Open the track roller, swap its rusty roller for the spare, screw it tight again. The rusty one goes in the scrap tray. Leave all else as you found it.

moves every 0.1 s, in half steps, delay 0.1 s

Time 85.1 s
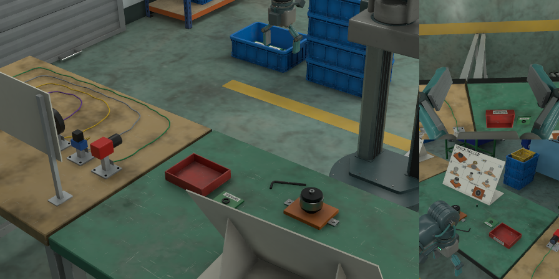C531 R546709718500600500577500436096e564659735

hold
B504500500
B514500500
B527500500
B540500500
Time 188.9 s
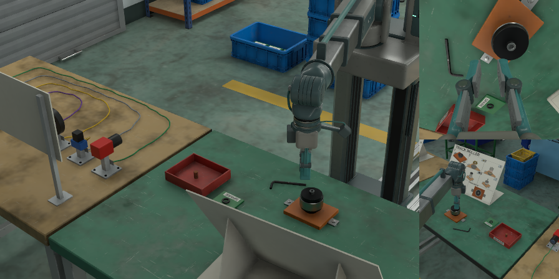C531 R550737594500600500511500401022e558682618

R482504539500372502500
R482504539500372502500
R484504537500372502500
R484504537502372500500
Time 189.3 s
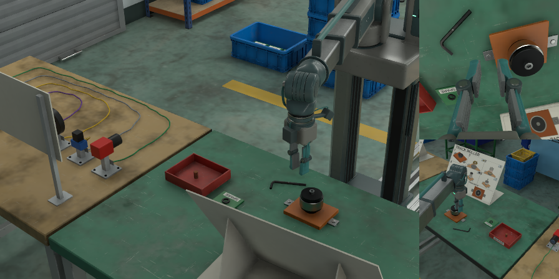C531 R547737600500600499575500434022e556683624

R484504537502372500500
R484504537500372500500
R484502537500372500500
R484502537500372500500
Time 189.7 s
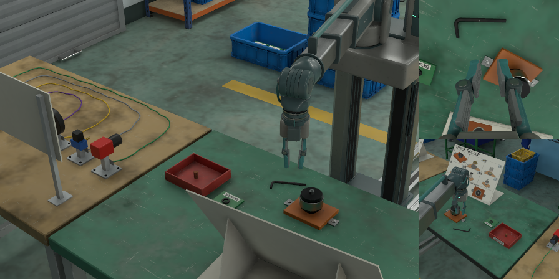C531 R544738606500600500600500501022e554683630

R484502537500372500500
R484504539500374500500
R484506539500374502500
R484516535500380502500
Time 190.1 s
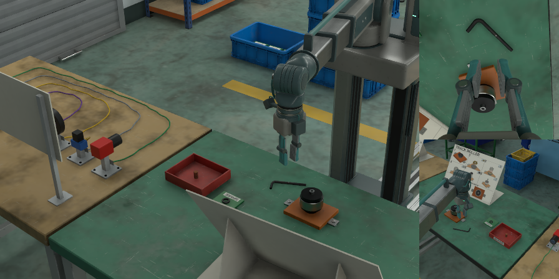C531 R541739613500600500574500568022e551684636

R486530531500390502500
R491546521500424500500
R495556512500458500500
R498544504
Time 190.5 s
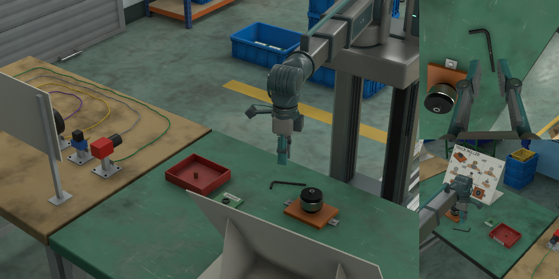C531 R539744618500600500526500597022e550689640

hold
hold
hold
hold
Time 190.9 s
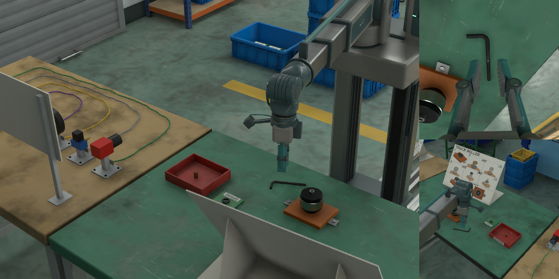C531 R539748618500600500522500598022e550692640

R502526498500500500497
R502550496
R502564494
R500560496
R500544498
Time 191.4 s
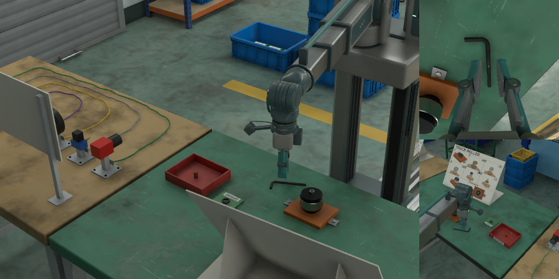C531 R539757617500600500522500598019e550700640

R500532500
hold
hold
hold
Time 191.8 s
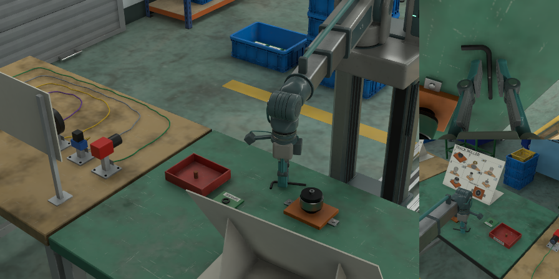C531 R539761617500600500522500598019e550703640

R500504500502500500481
hold
hold
hold
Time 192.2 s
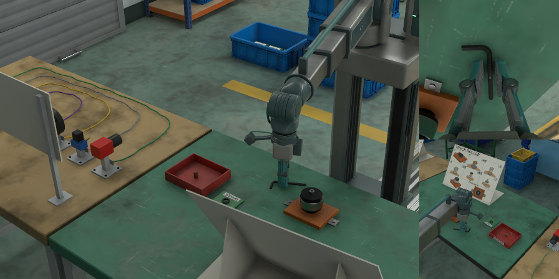C531 R539761617500600500522500598007e550703639

hold
hold
hold
hold
R500478502
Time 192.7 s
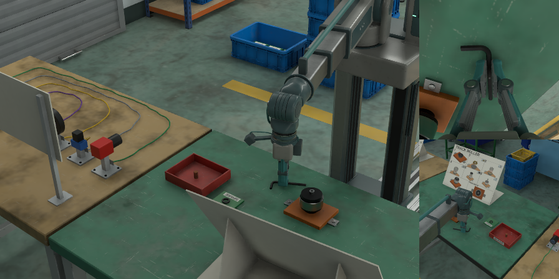C531 R539761617500600500522500598006e550703639

R500450500498502498500
R502412494494510494500
R505392486487522485500
R508400472476544469500
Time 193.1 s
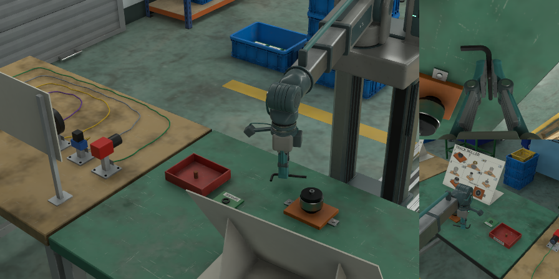C531 R540749616503600497527502596006e549693640

R510424459467566452500
R511450449464580436500
R511468445466586426500
R511478443473586418500
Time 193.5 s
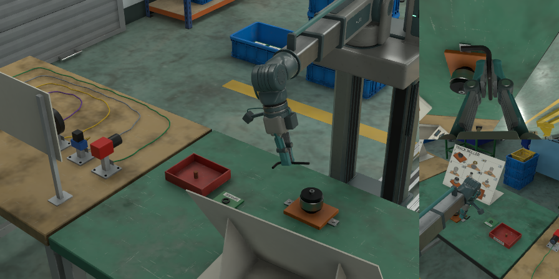C531 R542739609527592473564504577006e539688645

R511482443477584414500
R511482445483580409500
R511482447488576405500
R509482446494570399500
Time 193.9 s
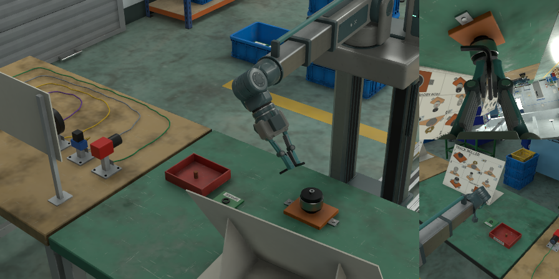C531 R544736600549568446586471542006e530697651

R509482448498564396500
R507482448502558392500
R507484450505554390500
R507482450507548388500
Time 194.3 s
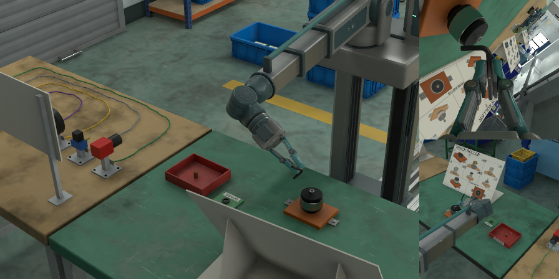C531 R545733591558535427563423513006e527711653

R507486452507540390500
R506498458508530400500
R504514468507522418500
R501530480503514448500
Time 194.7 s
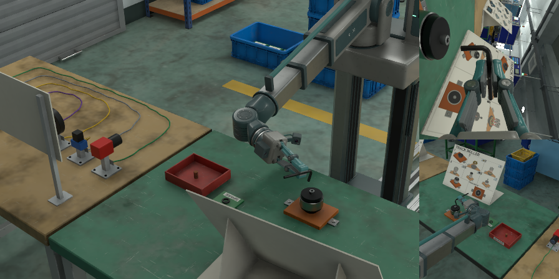C531 R546732583553503415507400500006e530724651

R501538490502508474500
R500532496
R500518500500500498500
R500506500
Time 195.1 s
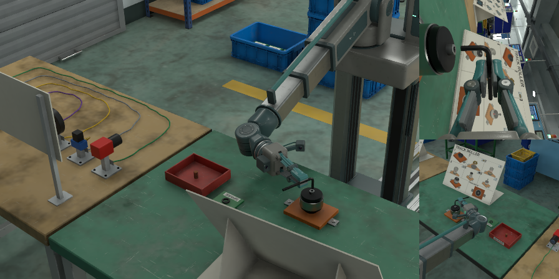C531 R546737582552500414500400500006e531732651

hold
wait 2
R500502500
R498504500
R498506500
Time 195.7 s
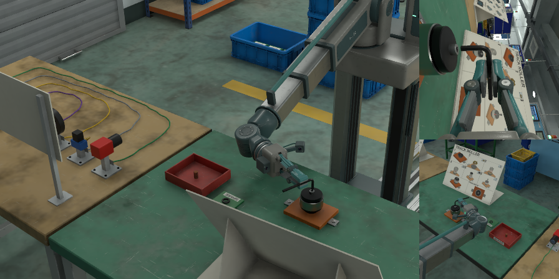C531 R546737582552500414500400500006e531732651

hold
R500504502
R500504502
R500506500
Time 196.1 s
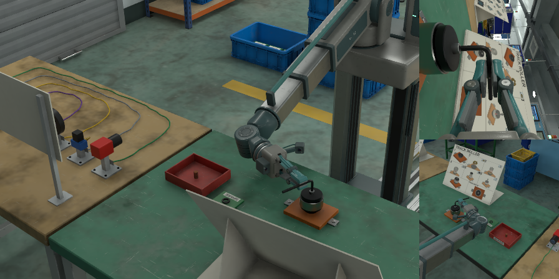C531 R546738582552500414500400500006e531733651

R500506500
R500506500
hold
R500502500
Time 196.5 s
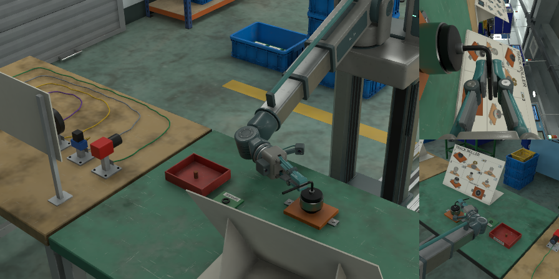C531 R546739582552500414500400500006e531734651

hold
hold
R500500500500500500514
hold
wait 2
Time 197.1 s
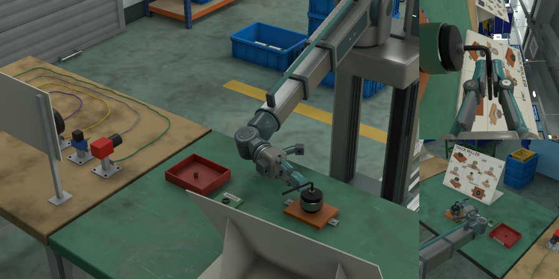C531 R546739582552500414500400500020e531734651

hold
hold
R494500494
R481500483
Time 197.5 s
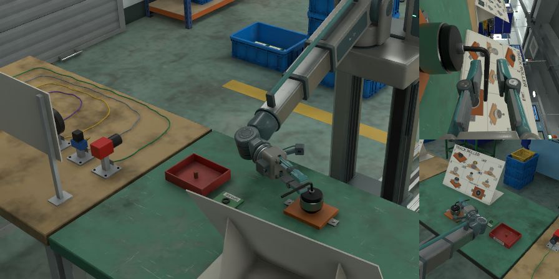C531 R546739582552500414500400500020e531734651

R469500474
R464500470
R469500476
R481500485
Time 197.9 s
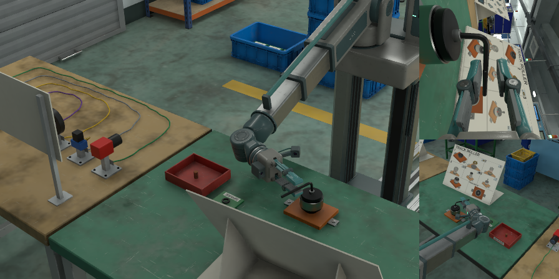C531 R541739578552500415500400500020e526734646

hold
hold
R500500500500500500480
hold
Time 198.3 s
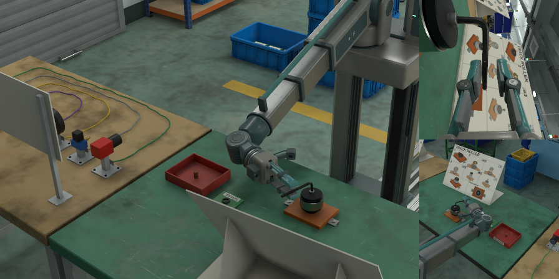C531 R540739577552500415500400500020e525734646

hold
hold
hold
hold
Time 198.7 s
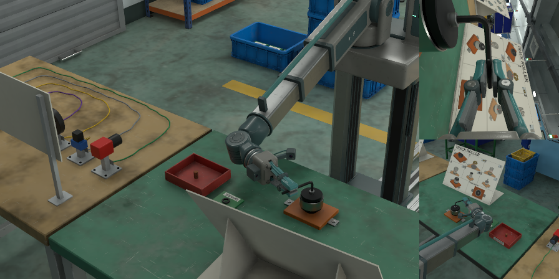C531 R540739577552500415500400500006e525734646

hold
hold
R498500508500514500500
R495500514500528500500
R495500520500538500500
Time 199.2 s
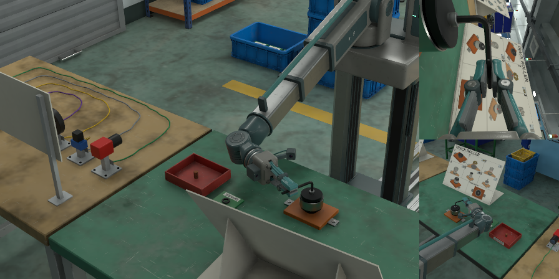C531 R540739578549500413500400500005e527734648

R495500522500542500500
R495500524500542500500
R496500526502542500500
R496500526502542500500
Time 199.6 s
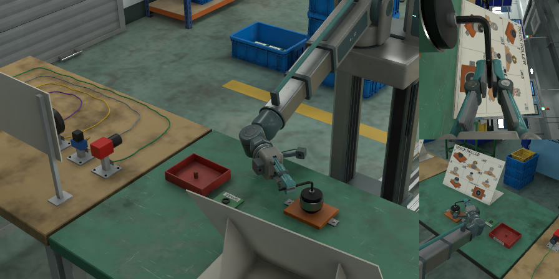C531 R539739581527499404500400501005e538733656

R498500528500542500500
R500500528500542498500
R500500530500544498500
R502498530500542498500
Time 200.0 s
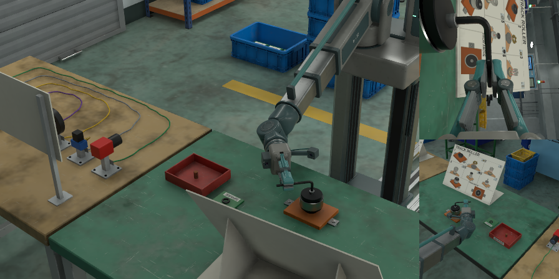C531 R539739584503499400500400501005e551733662

R504500530500540500500
R504500526502528498500
R503500520502516498500
hold
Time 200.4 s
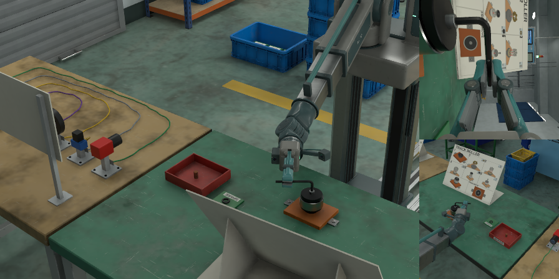C531 R539739587482499402500400500005e560733664

hold
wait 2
R501500510500496500500
R500500508500492500500
R500500506498488500500
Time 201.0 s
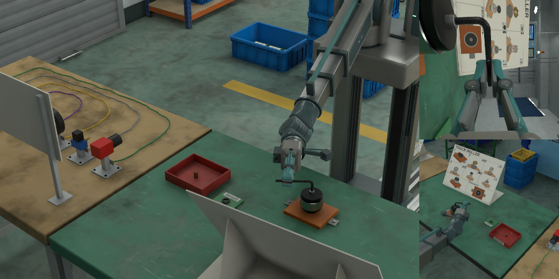C531 R539739587483500402500400500005e560733664

R500500504498486500500
R500500502500486500500
R498500498500484500500
R498500498502484500500
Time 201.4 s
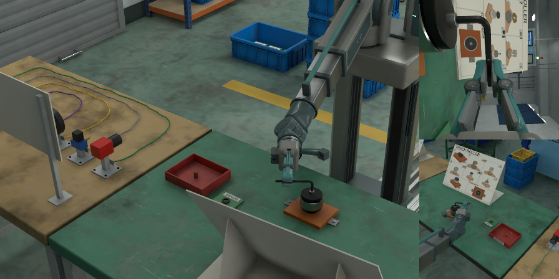C531 R539739587489499401500400501005e556733664

R498498496502486500500
R500490496502490500500
R500480498
R500460500
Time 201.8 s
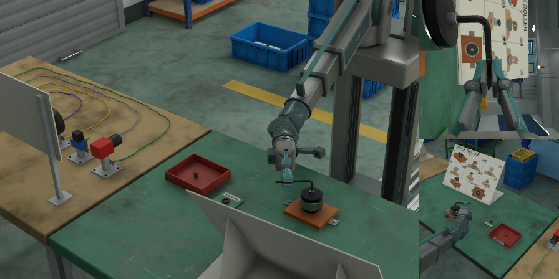C531 R539738586497500400500400500005e553732664

R500448502500498504500
R504446508504488532500
R509456519510476565500
R512476529514462593500
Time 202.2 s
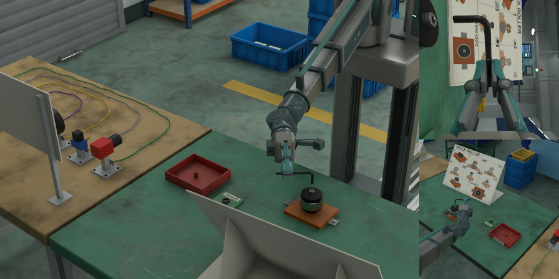C531 R539731587500501400509400499005e551724665

R516492535518454609500
R514506539519448613500
R516510539521442615500
R514512539523438614500
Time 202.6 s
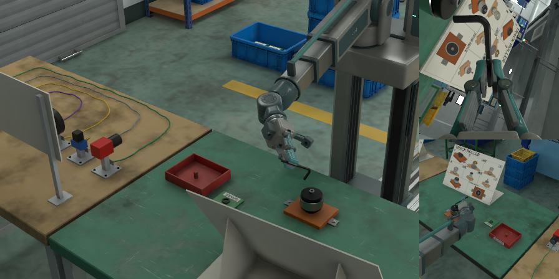C531 R541729592520517404565424500005e543714668

R514512541525434612500
R512512541528430608500
R511512543532426604500
R511512543536422598500
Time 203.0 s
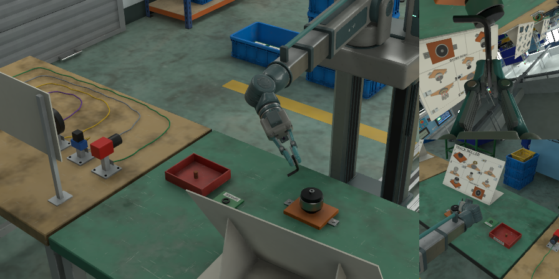C531 R544731599534548419594477525005e539701664

R511512545540420595500
R511512545547416589500
R511512545553414585500
R509514545559412578500
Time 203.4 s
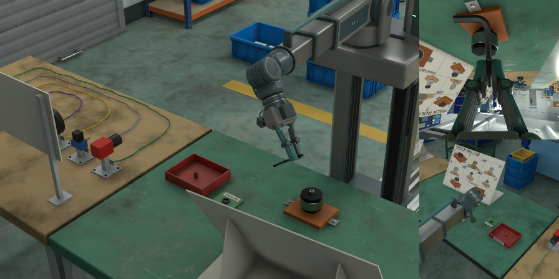C531 R546733607529582450574514566005e544687654

R509524545564416570500
R508552539559430556500
R506584528548448541500
R505606516531470524500
